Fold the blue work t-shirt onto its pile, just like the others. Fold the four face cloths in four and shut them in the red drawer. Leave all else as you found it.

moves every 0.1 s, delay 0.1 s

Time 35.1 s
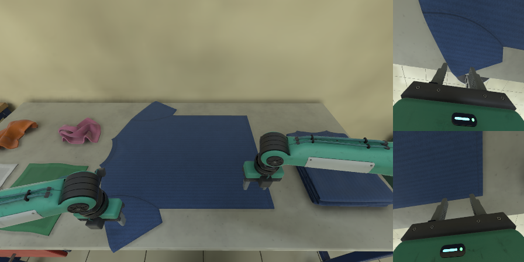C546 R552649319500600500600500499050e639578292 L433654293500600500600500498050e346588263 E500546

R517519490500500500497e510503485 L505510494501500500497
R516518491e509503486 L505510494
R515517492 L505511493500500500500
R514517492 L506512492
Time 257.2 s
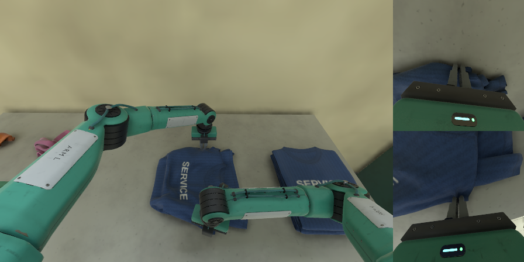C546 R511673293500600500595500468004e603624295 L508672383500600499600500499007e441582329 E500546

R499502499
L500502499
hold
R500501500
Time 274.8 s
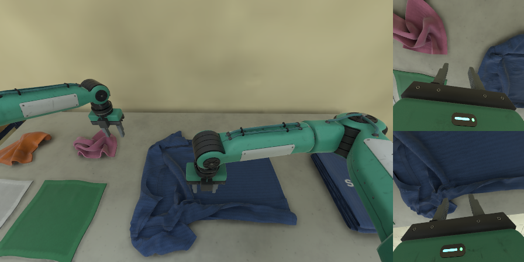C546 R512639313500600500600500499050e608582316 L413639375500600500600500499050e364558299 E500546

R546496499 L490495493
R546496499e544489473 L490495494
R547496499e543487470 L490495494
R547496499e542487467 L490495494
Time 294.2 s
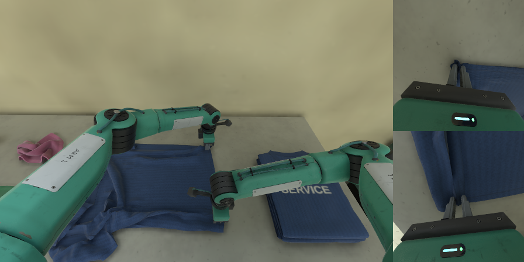C546 R519672305500600501502499600011e609598310 L513673384500600500502500400008e447585328 E500546

R500502494499500500497
R500502494
R500502495499499500495
R500502495
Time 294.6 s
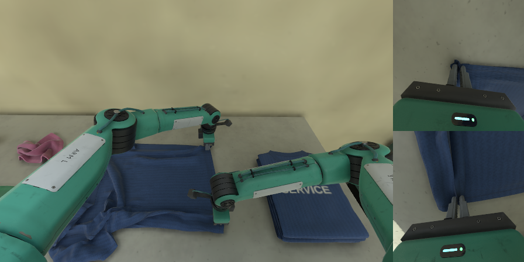C546 R519672303500600500501500600002e609598309 L513673384500600500502500400008e447585328 E500546

R499501496500500500500 L499501499
hold
R500502498 L498502499
hold
hold
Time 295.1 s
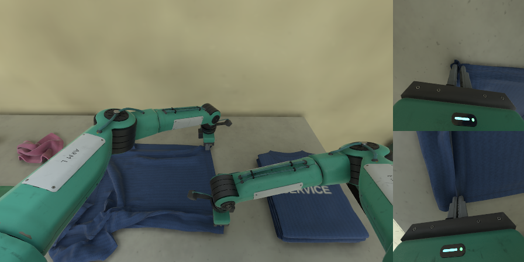C546 R519672303500600501501499600002e609599309 L513673384500600500502500400008e446585328 E500546

hold
R499496497 L498497499
R499490496 L498491499
R499485496 L498487500
R498483496 L498485500
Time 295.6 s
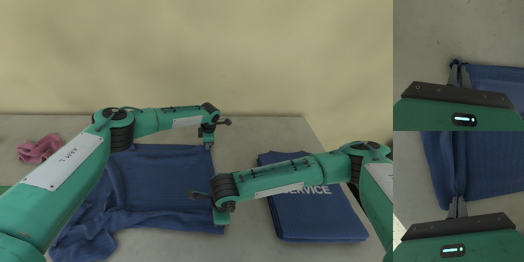C546 R519670302500600500501500600002e609598309 L513671384500600500502500400008e445584328 E500546

R497482496 L498484499
R497482496 L497483500
R496482494 L495482501
R493482493 L494481501
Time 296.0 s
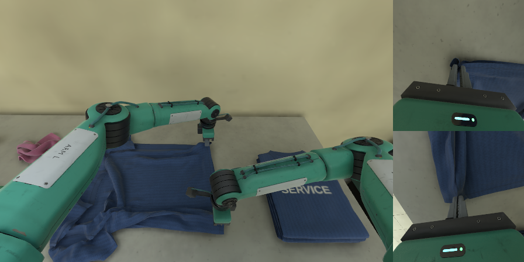C546 R518662300500600500501500600002e609595311 L512663384500600500502500400008e442580329 E500546

R489481492 L493480501
R487480492 L491479501e493487503
R485480490 L488477502
R482479489 L488477503
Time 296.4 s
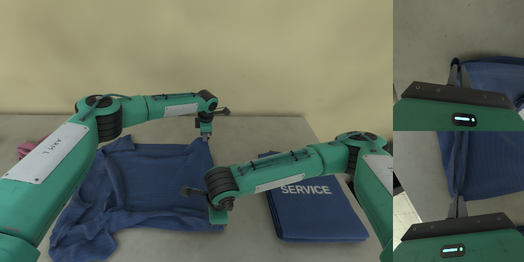C546 R514655298500600500501500600002e605593313 L509656385500600500502500400008e439576330 E500546

R481478490 L487477503
R481478491 L487476503
R482478492e478491511 L487476503
R483478492499500500500e478490510 L488476502
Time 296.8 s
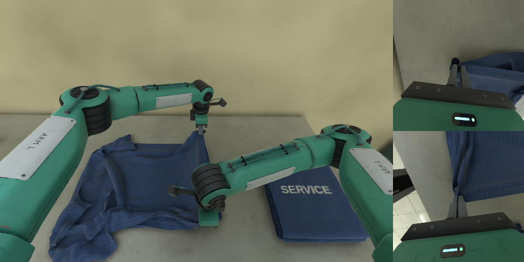C546 R506646294500600500501500600002e596592318 L504646387500600500502500400008e434570331 E500546

R484478494498500500500 L488476502501500500500
R485478494497500500500 L488476502502500500500
R486477495497500500500 L488477503503500500500
R486477495497500500500 L488476503504501500500e489485500
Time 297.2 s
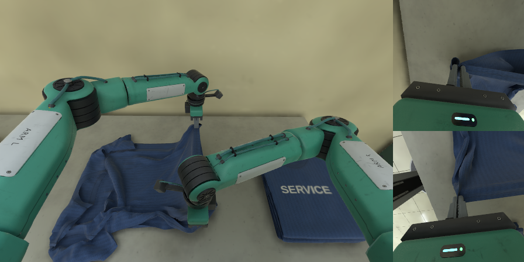C546 R499635292500600497501503600002e586587323 L499636388500600502502502400008e426563331 E500546

R485477495496500500500 L488475502504501500500
R485476495496500500500 L488475502503501500500
R486476495496500500500 L488475503503501500500
R486476495496500500500 L488475503504500501500
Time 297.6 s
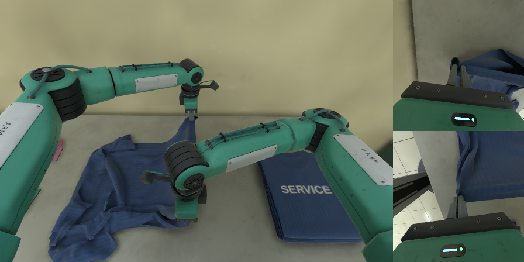C546 R493625290500600492501508600002e579583326 L494625390501600507500507400008e421557330 E500546

R486475496496500500500 L488475503504500501500
R486475497496500500500 L488474503504501500500e491485498
R486475497496500500500 L487474503503501500500
R487476497497500500500 L488476503503501500500
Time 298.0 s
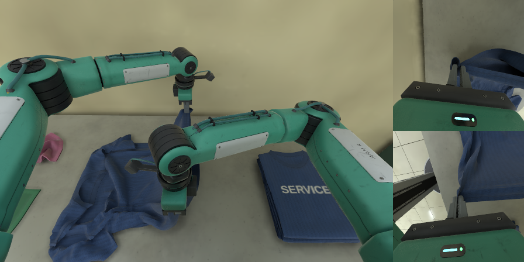C546 R488616290500599487502513599002e573578328 L489616391500599512499512401008e415551329 E500546

R492485497 L492485502
L497493501502500500500
R501499498499500500500
hold
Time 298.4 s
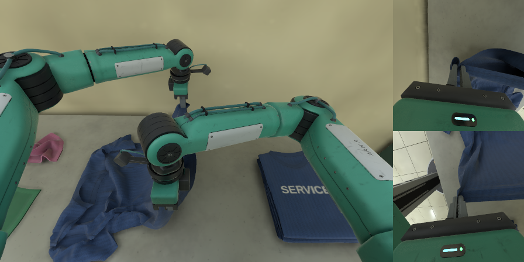C546 R485612290500599486501514599002e570576328 L487612391500599513499513401008e413549328 E500546

hold
hold
hold
hold
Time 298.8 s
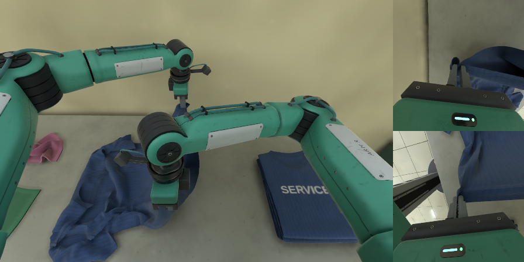C546 R485611289500599486502514599002e570576328 L487612391500599513499513401008e413549328 E500546

hold
hold
hold
hold
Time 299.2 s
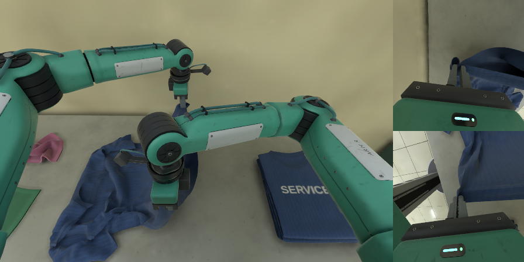C546 R485611289500599486502514599002e570576328 L487612391500599513499513401008e413549328 E500546

hold
hold
hold
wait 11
R497493501 L497492500501500500500
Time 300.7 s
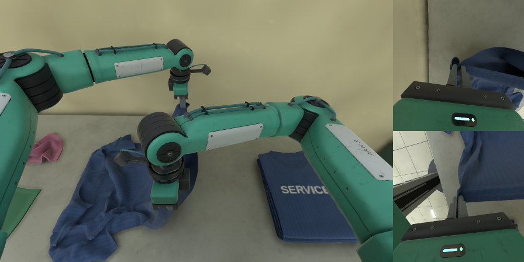C546 R485611289500599486502514599002e570576328 L487612391500599513499513401008e413549328 E500546

R493486505498499500500 L492485501502500500500
R490482506e495481503 L489480501
R489481506498500500500e498472504 L489480500502500500500
R489479505e496474503 L489478500503500500500
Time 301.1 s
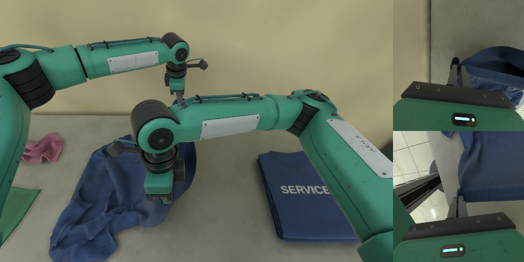C546 R482605292501599484501516599002e567568329 L483605391500599515499515401008e409545326 E500546

R489478504498500501500 L489476501
R488477503 L489475501502500500500
R488477503 L488475501502500500500
R487475502 L487474501e494487495
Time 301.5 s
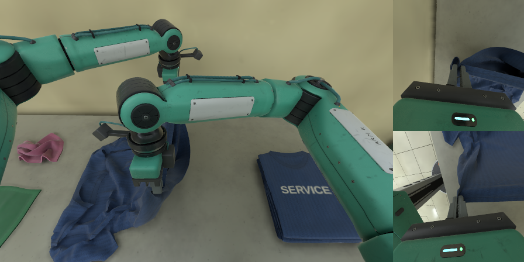C546 R477596294500598482501518598002e563562330 L478595392501598518499518402008e405541324 E500546

R487474502e488482500 L487473500502500501500e498491498
R487473502e491469499 L487472500e495488495
R487472502e492465498 L487472501502500500500e494487494
R487471502 L487470501
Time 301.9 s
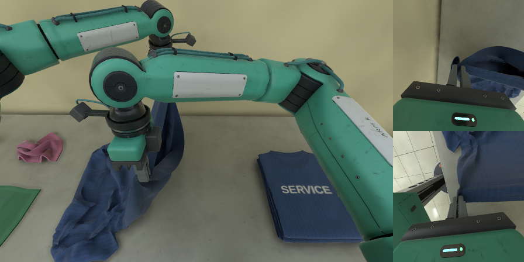C546 R471584296500598482501518598002e558550329 L472584392500598520499520402008e401535321 E500546

R487471501 L486470501501500500495
R486469501 L486468502501500500500
R486468501e488472494 L486467502502500500500
R486467500e489463491 L486466501
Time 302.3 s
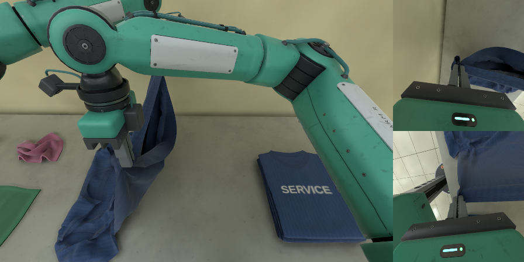C546 R465572297500598482501518598002e552540327 L466572393501598521499521402004e399530319 E500546

R486466500e488468491 L485465501
R485466499e486473490 L485464501502500500500
R485464500e487467487 L485464502
R484463500e486469486 L485463502502500501500
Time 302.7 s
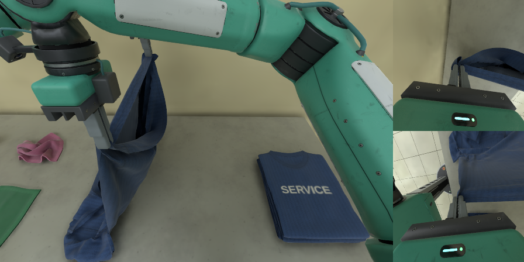C546 R458558297500598482501518598002e547526323 L459557394501597523499523403004e397525316 E500546

R485464499e486470485 L485464502
R491477498e491481490 L492476501
L498490500501500500500
hold
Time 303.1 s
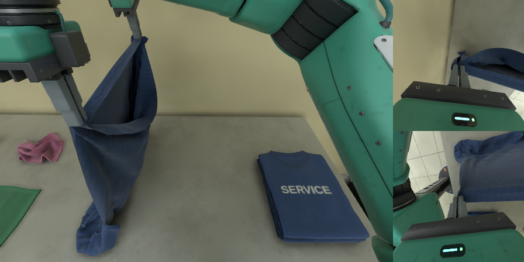C546 R454548297500598482501518598002e543517319 L455548395500597524499524403004e397521315 E500546

hold
R502500499500500500500
hold
R501498497 L501498499
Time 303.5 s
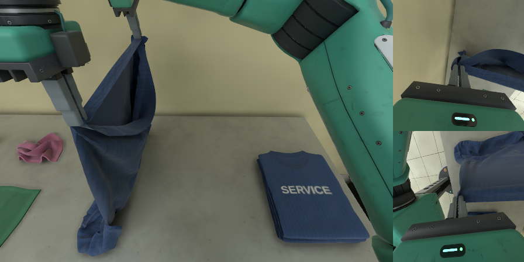C546 R454548298500598482501518598002e543517318 L455548395500597524499524403004e397521314 E500546

R501495497e499498501 L502495499e503496501
R502490498e500493501 L502490500e503491501
R502485498e500488501 L503485499e503486502
R502481498e500484501 L502481499e503483502
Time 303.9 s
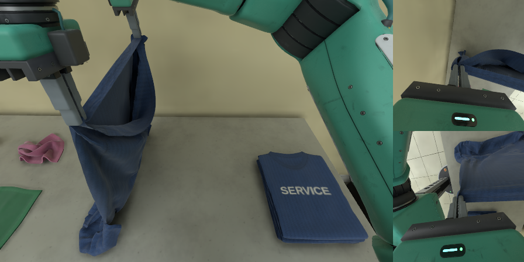C546 R454548297500598483501517598002e543517318 L455547395500597524499524403004e397520314 E500546

R501476498e499481501 L502476499e503481502
R501474498e499479500 L502473499e504479502
R501475498e499480500 L502475499e504479502
R502479498e500482501 L502479499e503481502
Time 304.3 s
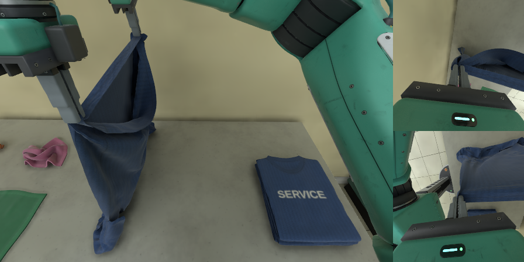C546 R454546297500598483501517598002e543516318 L455546395500597524499524403004e397520314 E500546

R502480498e500483502 L502480500e502482503
R502478499e500481502 L502478500e503480503
R501476499e500480501 L502476499e503479502
R501478498e500481501 L502478499e503480502
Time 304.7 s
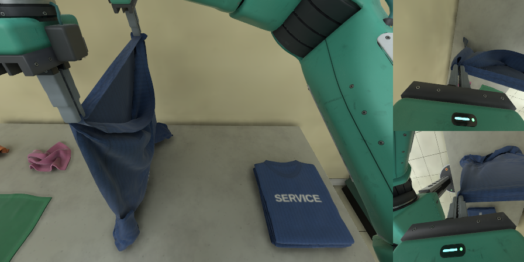C546 R454546297500598482501518598002e543516318 L455546395500597524499524403004e397520314 E500546

R501480497e500482501 L502480499e502481502
R502479498e500482501 L502479499e503481502
R502480498e500483502 L502480499e502482502
R502479498e500482502 L502479499e502481502
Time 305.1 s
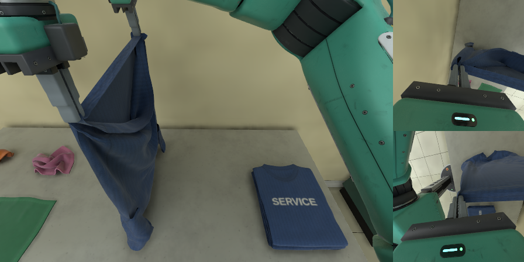C546 R454546297500598483501517598002e543517318 L455546395500597524499524403004e397521314 E500546

R501478498e500481501 L502478499e502480502
R501479498e500481501 L502478499e503481502
R501479498e500482501 L502479499e503481502
R502479498e500482501 L502479499e503481502
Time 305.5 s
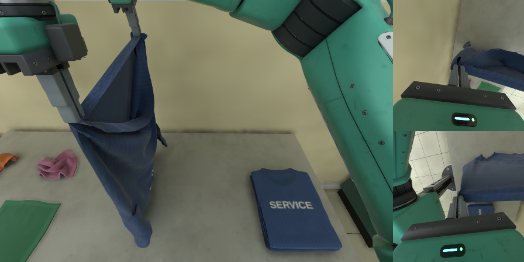C546 R454546297500598482501518598002e543516318 L455546395500597524499524403004e397520314 E500546

R502480498e500483502 L502480499e502482502
R502479498e500482502 L502479499e503481502
R501478498e500482501 L502478499e503481502
R501479498e500482501 L502478499e503481502
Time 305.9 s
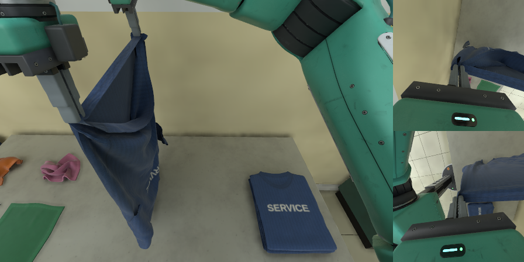C546 R454546297500598482501518598002e543516318 L455546395500597524499524403004e397520314 E500546

R502480498e500483502 L502479499e503482502
R502480498e500483502 L502480499e502482502
R502481498e500483502 L502481499e502482502
R501484498e500484503 L502485499e501483502
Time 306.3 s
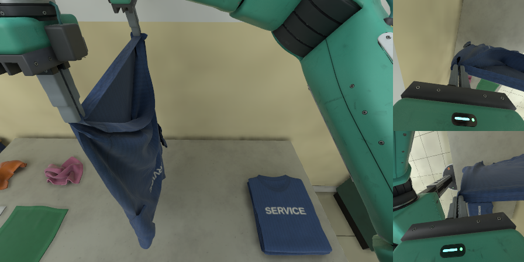C546 R454547297500598483501517598002e543516318 L455546395500597524499524403004e397520314 E500546

R501489498e500489503 L502489499e501488503
Le502495503
R502499498
hold
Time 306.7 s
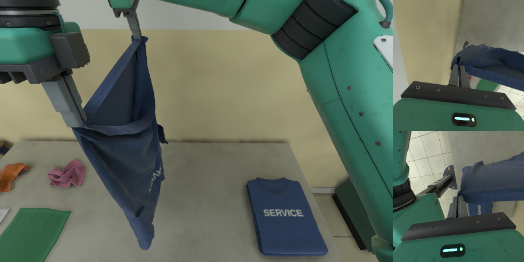C546 R454549297500598483501517598002e543517318 L455548395500597524499524403004e397521314 E500546

hold
hold
hold
hold
